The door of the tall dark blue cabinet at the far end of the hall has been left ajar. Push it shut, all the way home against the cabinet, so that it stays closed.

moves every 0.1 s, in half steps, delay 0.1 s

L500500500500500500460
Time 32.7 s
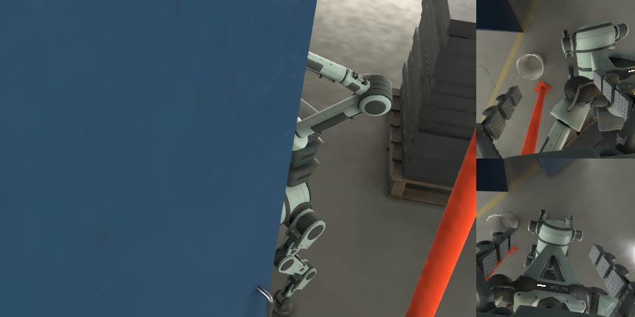C538 R455730603500600500443500582116e442692684 L529732587500600500443500582116e607706592

L507502486500496504460e509520474
L518502461501492512460e519548445
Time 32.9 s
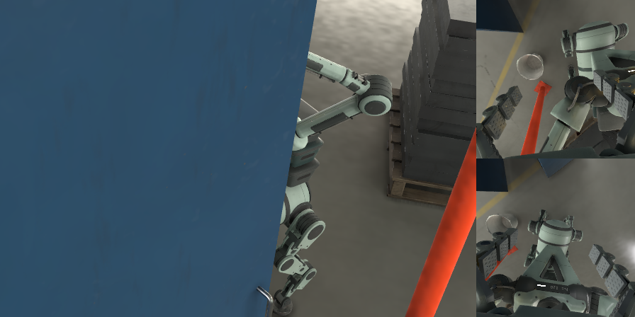C538 R455730603500600500443500582116e442692684 L529732587500600500443500582116e607706592

L529504435503488518500e529568441
L536506416503486520500e536574460
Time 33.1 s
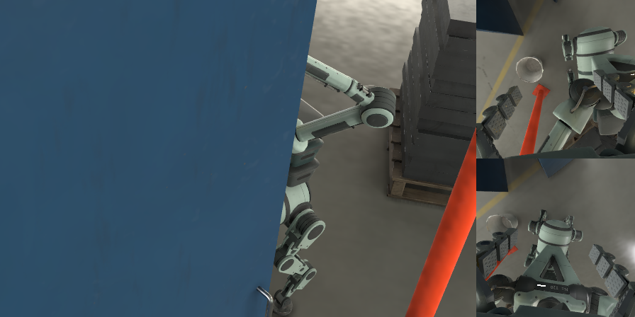C538 R455730603500600500443500582116e442692684 L532732581493600501440495580116e609711586

L542508408503484522460e535576470
L544508408501484522460e533574478
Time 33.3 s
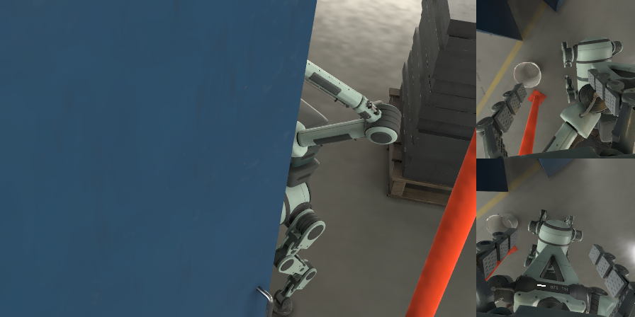C538 R455730603500600500443500582116e442692684 L536733572485599502436488576097e613720581

L544508406501484522460e527564489
L544508408501482520460e522556493
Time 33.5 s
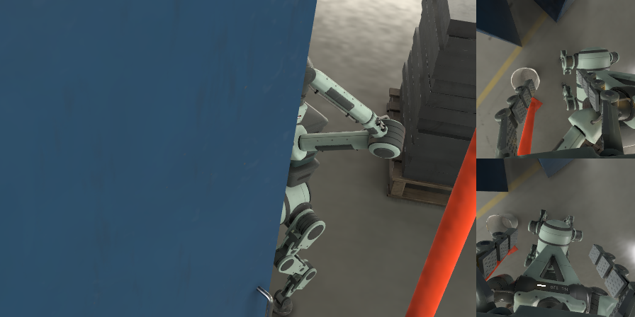C538 R456730603500600500443500582116e442692684 L541734561475597503433481572068e617729578

L544508406501482520460e520544503
L542508406501484522460e516540503
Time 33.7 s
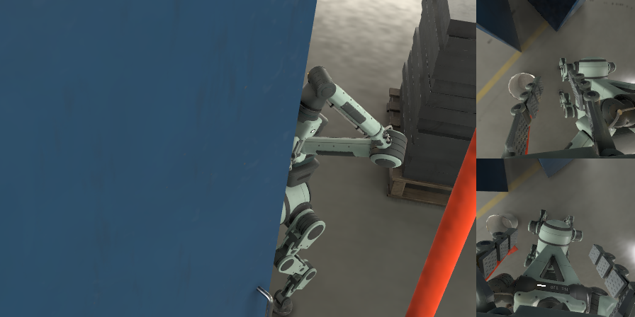C538 R455730603500600500443500582116e442692684 L546735551467594502430474567039e619736577

L542510406499482522468e512540497
L540510406499482520500e508538494
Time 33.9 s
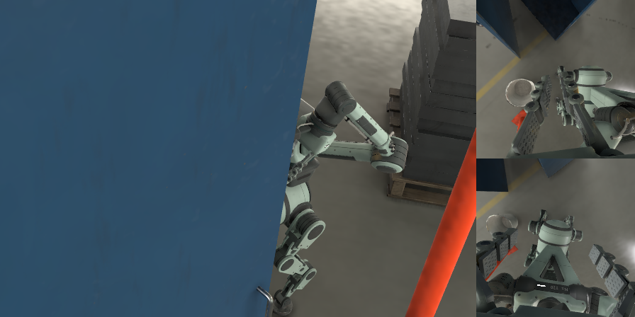C538 R455730603500600500443500582116e442692684 L550736540458591501429467562010e621741577

L538510404501482520500e501530488
L535512402501482522500e499524488
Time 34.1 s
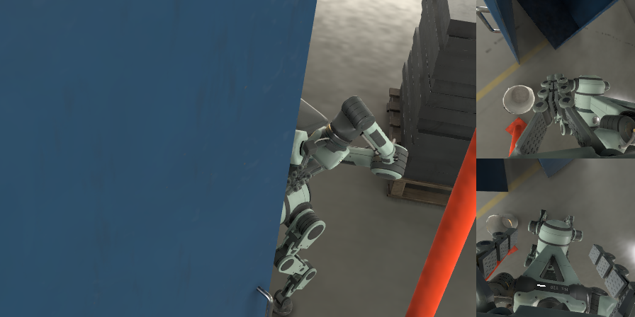C538 R455730603500600500443500582116e442692684 L554737530451587499428460557000e622745576

L529512403501482522500e497522486
L523512401501482522500e491520476
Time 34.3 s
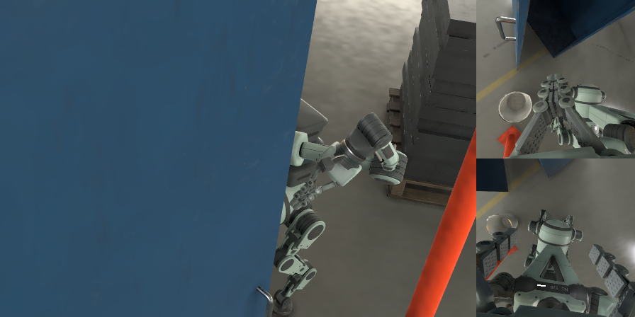C538 R455730603500600500443500582116e442692684 L558738519443582497429453552000e622748574

L513512399501482522500e487514473
L503512400501482522500
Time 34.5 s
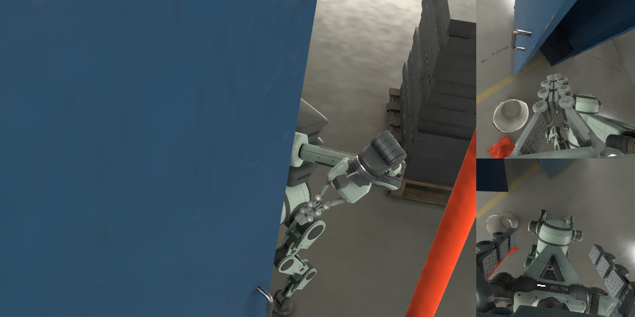C538 R455730603500600500443500582116e442692684 L560740508436577494430446547000e620750571

L487512404501482522500
L468510407501482522500
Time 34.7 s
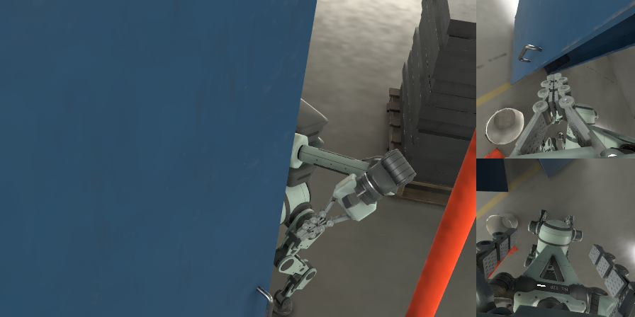C538 R456730603500600500443500582116e442692684 L559741497430571491432439542000e618752567

L454508420501482524500
L445506437501480524500
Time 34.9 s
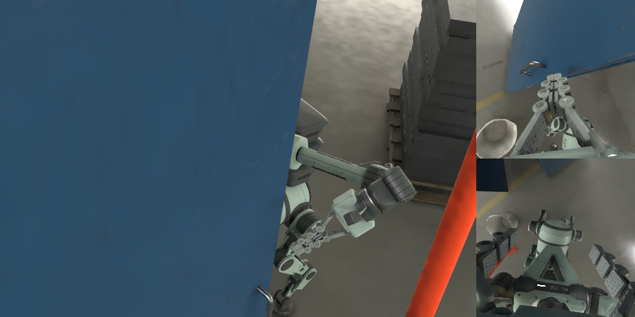C538 R455730603500600500443500582116e442692684 L555742487425565487436433537000e615753563

L448502456501482520500
L455500470501486516500
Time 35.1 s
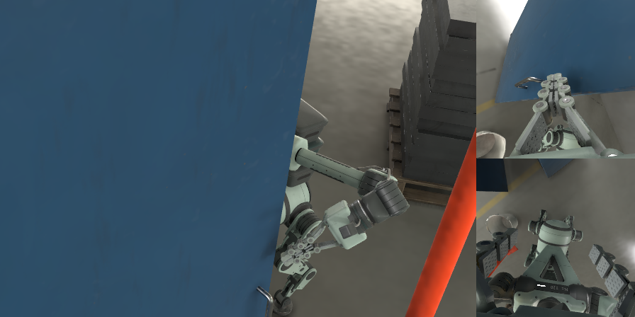C538 R456730603500600500443500582116e442692684 L549743481421558483439427532000e614755560

L471500483501490512500
L490500494
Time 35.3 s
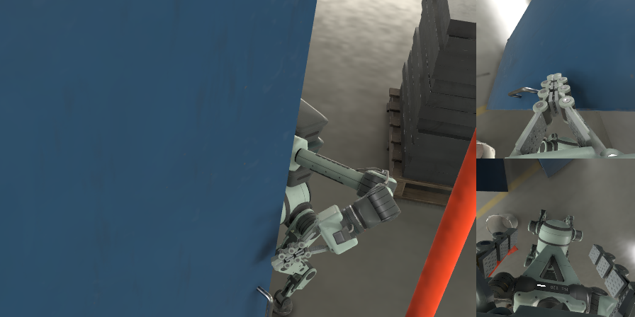C538 R455730603500600500443500582116e442692684 L544743478419554480442424529000e613756559

hold
hold
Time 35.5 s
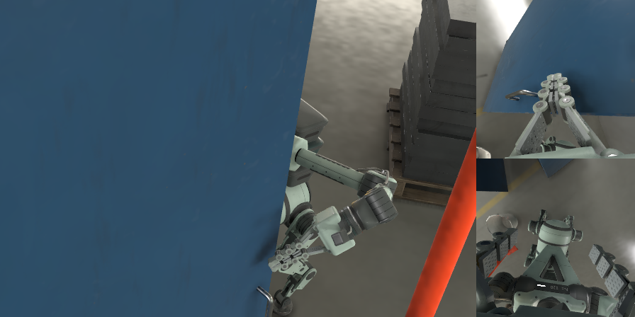C538 R455730603500600500443500582116e442692684 L543743478418553479443423528000e614756560

L500500500
L492498508
L483498517
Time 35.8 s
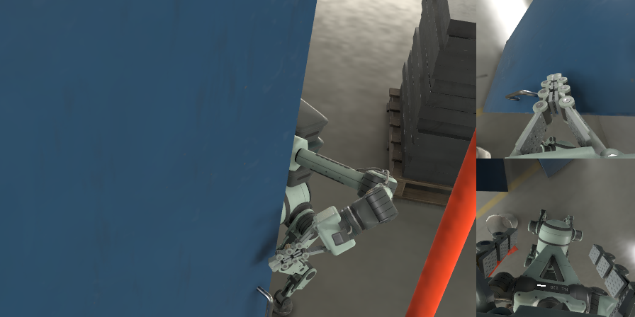C538 R455730603500600500443500582116e442692684 L543743478418553479443423528000e614756560

L479500521
L477500523500502500500
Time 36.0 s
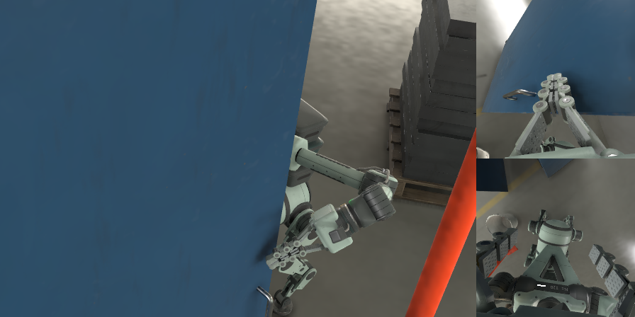C538 R455730603500600500443500582116e442692684 L541743480418553478443423528000e614756561

L471500529500504500500
L462500538500506500500
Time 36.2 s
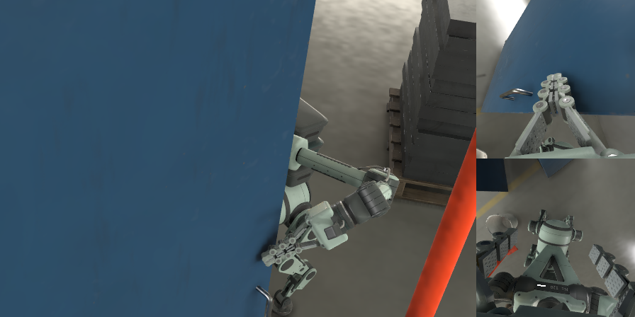C538 R456730603500600500443500582116e442692684 L539743482418553478443423528000e615756562

L456500542500506500500
L452500544500506500500
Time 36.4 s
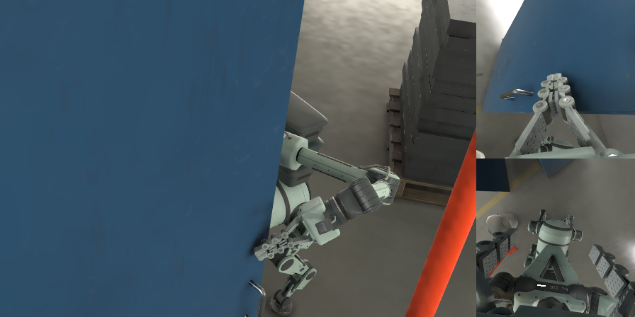C538 R455730603500600500443500582116e442692684 L535743486418553480443423530000e616756563

L444500549500508500500
L436500553500508502500
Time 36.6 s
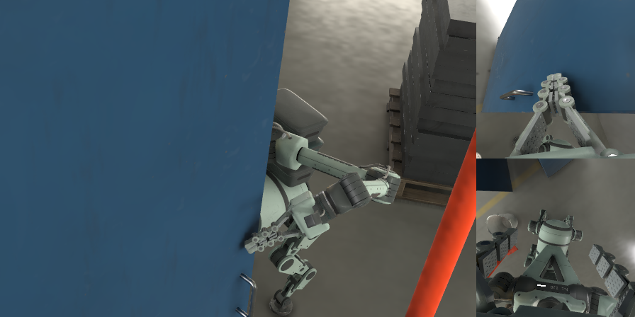C538 R456730603500600500443500582116e442692684 L530743491417553481444423531000e617756564

L431500555502508502500
L429498555502510500500
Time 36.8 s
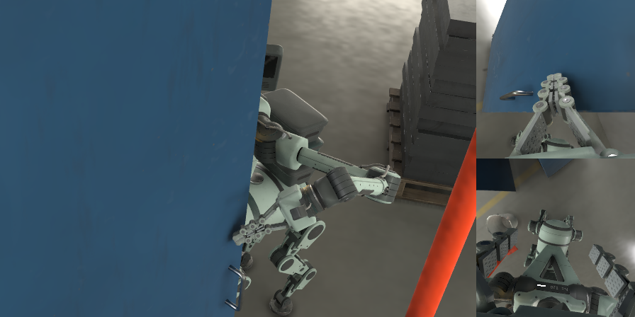C538 R456730603500600500443500582116e442692684 L523743497417553484445423532000e617756564

L426500552500510500500
L426500550500508500500
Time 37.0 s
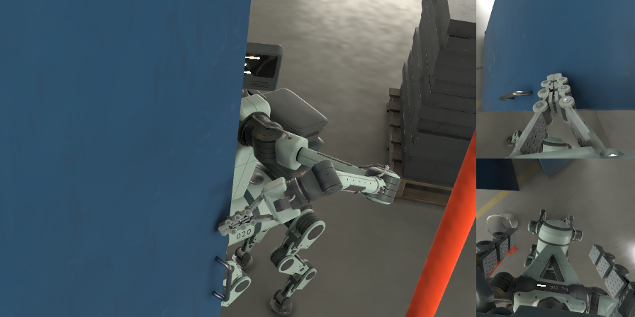C538 R455730603500600500443500582116e442692684 L515743504416553487446423534000e616756563

L426500548500508500500
L426500544500508502500
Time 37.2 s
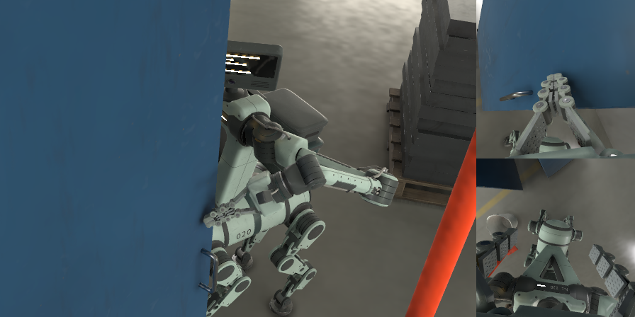C538 R456730603500600500443500582116e442692684 L506743509416553489447423535000e614756560

L428500539500508502500
L430500537500508500500
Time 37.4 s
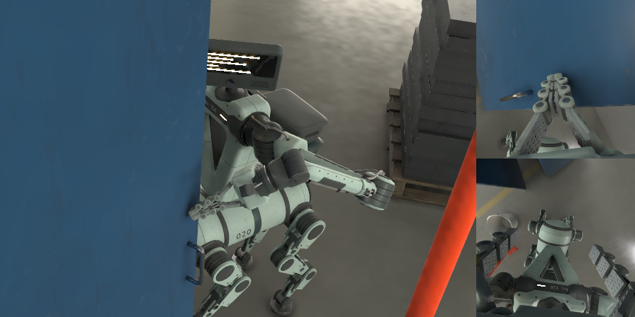C538 R455730603500600500443500582116e442692684 L498743514416553492448423537000e611756557

L430498535500508500500
L429500533500508502500
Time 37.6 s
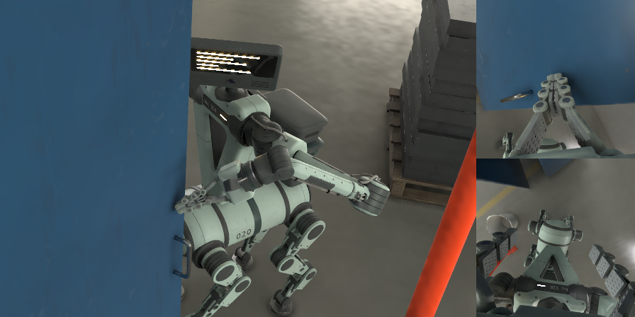C538 R456730603500600500443500582116e442692684 L490743518416553494449423539000e606757552

L431500529500506502500
L431500527500506500500
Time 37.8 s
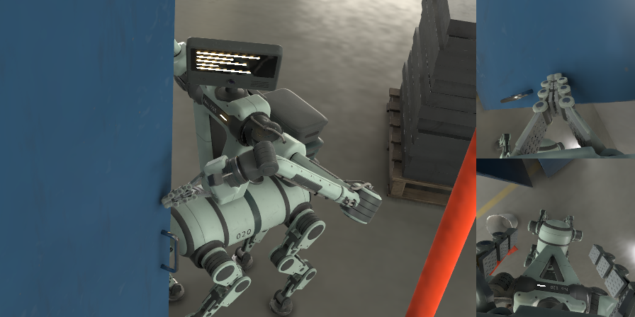C538 R455730603500600500443500582116e442692684 L482743522415553497450423540000e600759546

L431500525500508500500
L433498523500506502500
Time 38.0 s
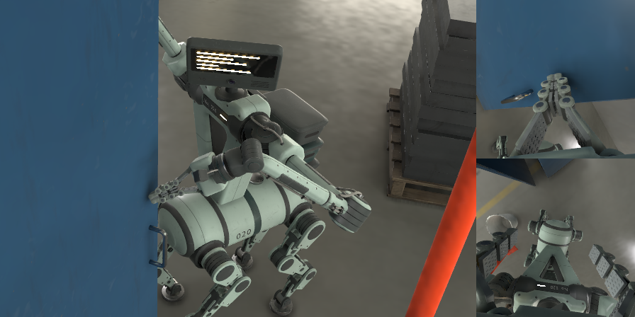C538 R456730603500600500443500582116e442692684 L474743525416554499451423541000e592762541

L437500523500506502500
L439500521500506500500e437510473
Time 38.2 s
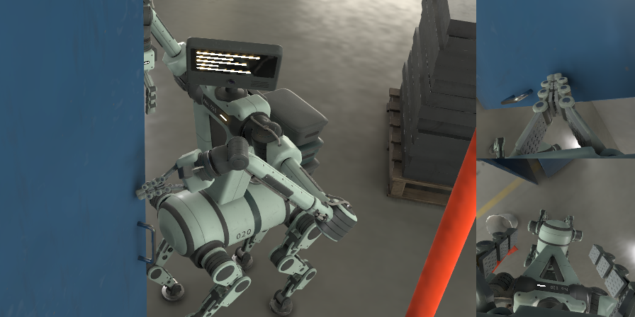C538 R455730603500600500443500582116e442692684 L467743528415553501452423542000e583765536

L439500517500506500500
L441498517
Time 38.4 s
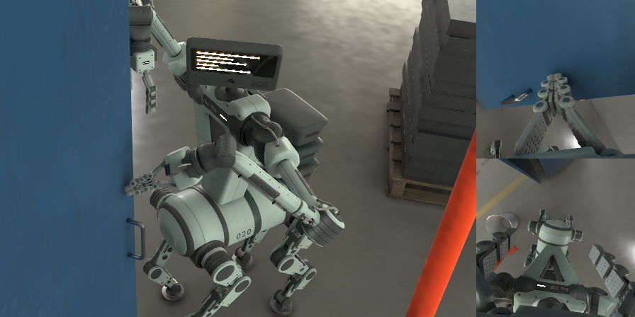C538 R456730603500600500443500582116e442691684 L460743530416554503453423544000e575766533

L445502515500504502500
L447500513500506502500
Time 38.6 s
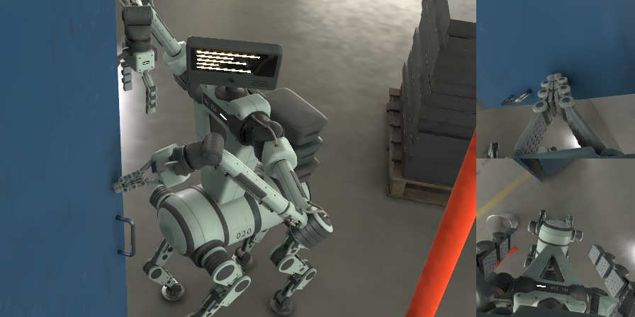C538 R455730603500600500443500582116e441691684 L453743532416553505454423544000e568767530

L447500513500506500500
L450500510500504500500
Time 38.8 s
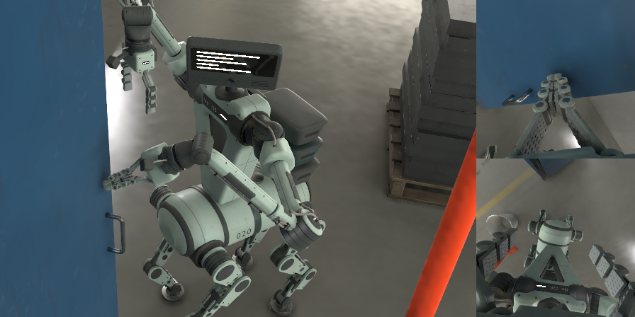C538 R455730603500600500443500582116e441691684 L447743534416553507455423545000e561768529

L464500508
L480500503
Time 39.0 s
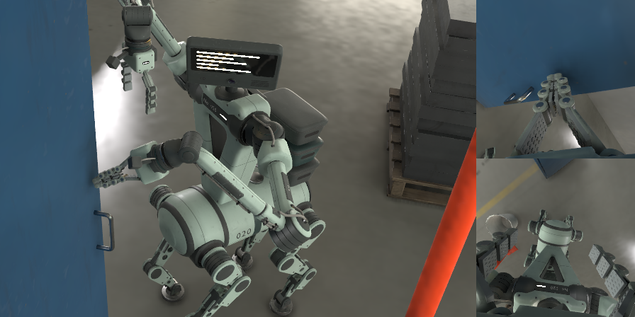C538 R455730603500600500443500582116e442691684 L441743535416553508456423546000e555768528

L482500503
hold
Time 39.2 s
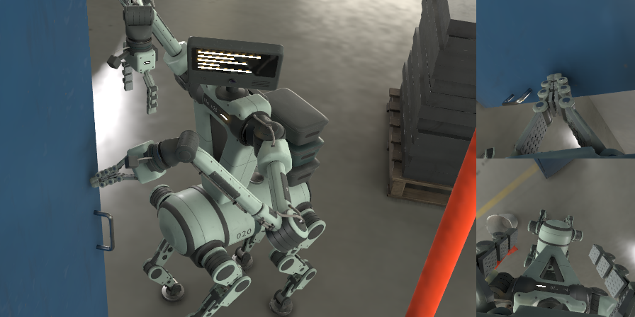C538 R456730603500600500443500582116e442691684 L441743535416554508455423546000e554768528

hold
hold
L506494500
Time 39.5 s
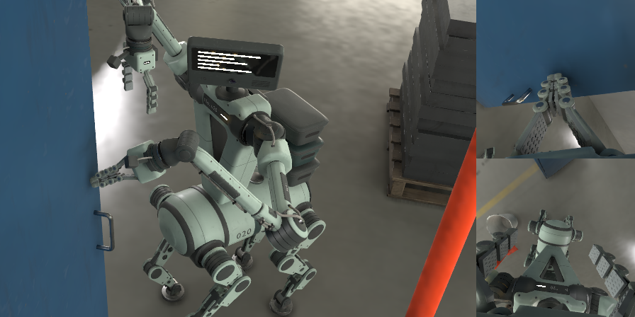C538 R456730603500600500443500582116e441691684 L441743535416554508455423546000e554768528

L532486496500502502540
L564480491500500502540
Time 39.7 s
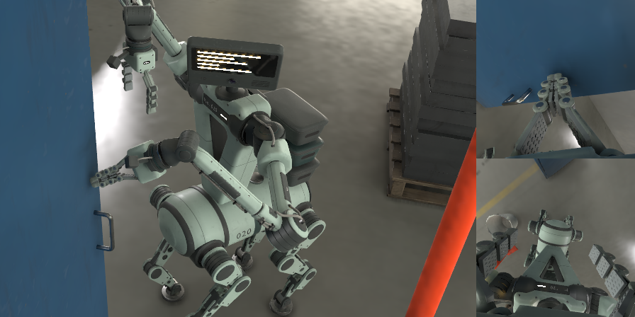C538 R456730603500600500443500582116e442691684 L441742535416553508456423546000e555768528

L585474486500500502540
L590474488500500500540
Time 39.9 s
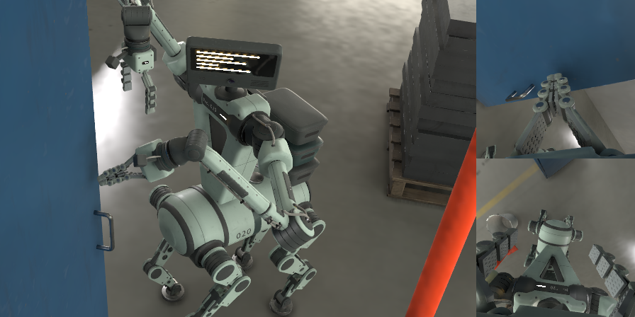C538 R455730603500600500443500582116e441691684 L448740534415553508456423546000e561767529

L588476488500500498540
L584476488500502498540
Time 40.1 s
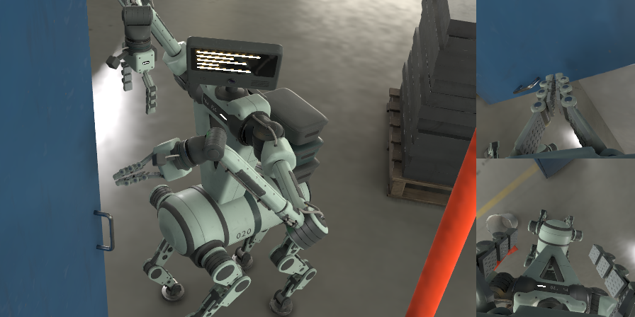C538 R455730603500600500443500582116e441691684 L458737533415552508457423546008e569766531

L574478491500502500540
L558484491500500500540
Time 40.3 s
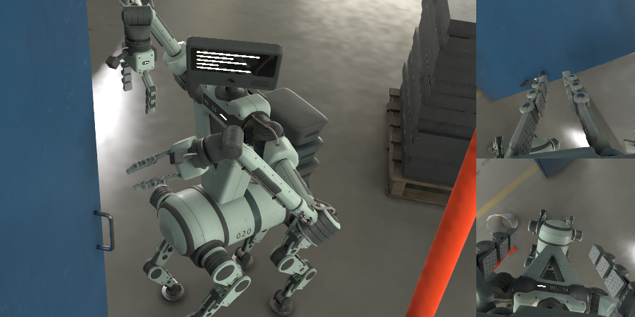C538 R456730603500600500443500582116e441691684 L467734531415553508456423546034e576765533

L542490494500500498540
L522494497500500498540
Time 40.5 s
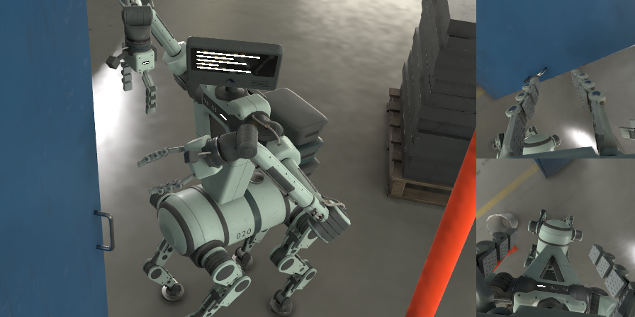C538 R456730603500600500443500582116e441691684 L474733530415552508457423546063e582764535

L506498498500500500539
L500500500
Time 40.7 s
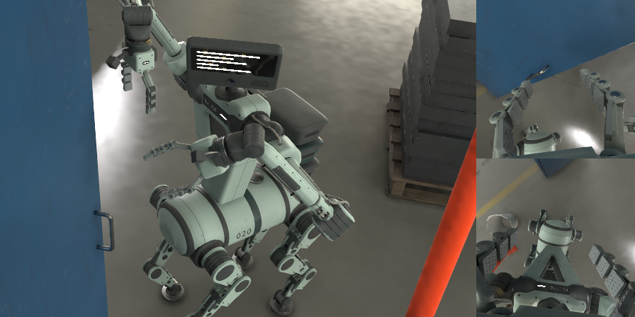C538 R456730603500600500443500582116e441691684 L476732530416553508456423546091e583763536

hold
hold
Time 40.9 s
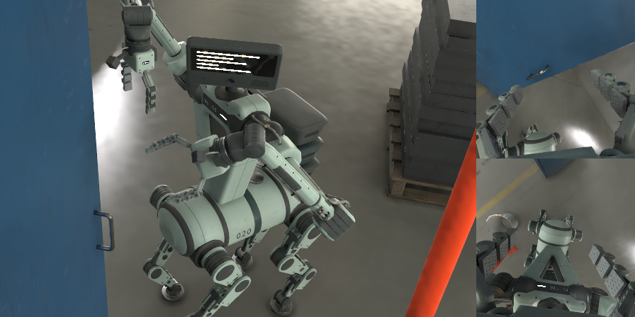C538 R455730603500600500443500582116e441691684 L476732530415553508456423546116e584763536

hold
hold
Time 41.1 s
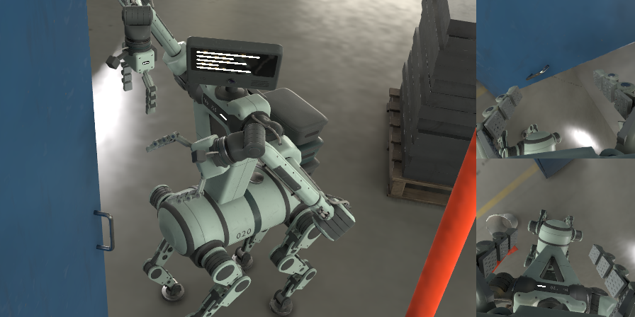C538 R455730603500600500443500582116e441691684 L476732530415553508456423546116e584763536

hold
hold
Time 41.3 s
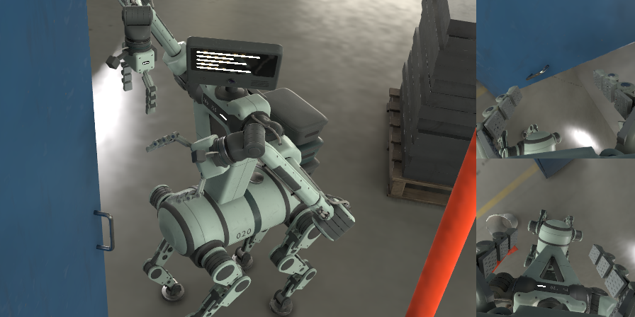C538 R455730603500600500443500582116e441691684 L476732530416553508456423546116e584763536

hold
hold
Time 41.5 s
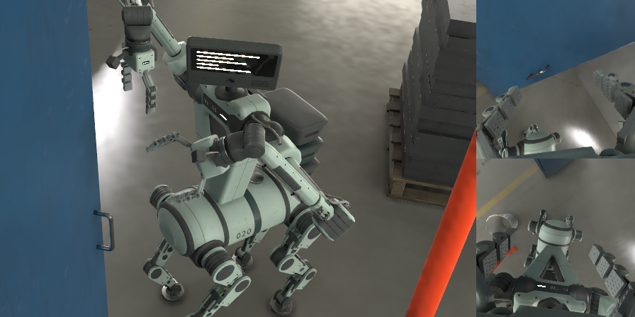C538 R455730603500600500443500582116e441691684 L476732530416553508456423546116e584763536

hold
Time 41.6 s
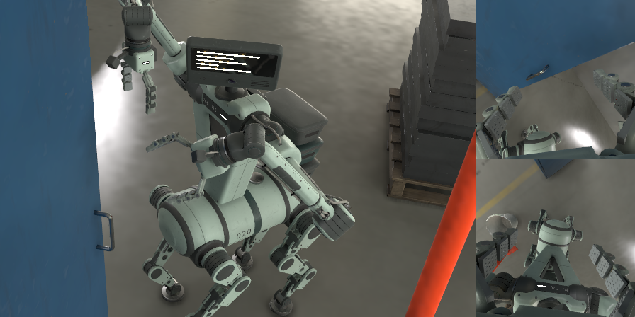C538 R455730603500600500443500582116e441691684 L476732530416553508456423546116e583763536

hold
hold
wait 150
done
